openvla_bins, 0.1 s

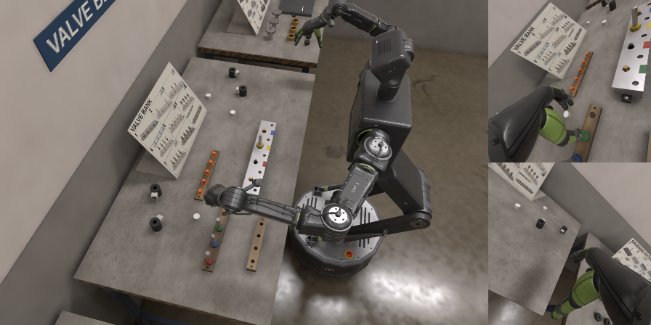R 309 -571 1682, 1 60 80, -97 -18 15, 96, tips 15 -12 123, 23 106 124, 6 106 125, -10 40 66, -21 39 60. L -78 152 1244, 0 60 80, 59 64 -49, 49, tips 15 -15 125, 24 -79 125, 6 -79 125, -10 -40 66, -21 -40 59. Base. Camera 1212, -1 -61 -80

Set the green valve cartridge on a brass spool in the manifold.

128 128 128 128 128 128 255 128 128 128 128 128 128 128 128 128 128 128 128 128 128 128 125 136 128 127 123 122 130 128 128 128 128 128 128 128 128 128 128 128 128 128 128 128 128 128 128
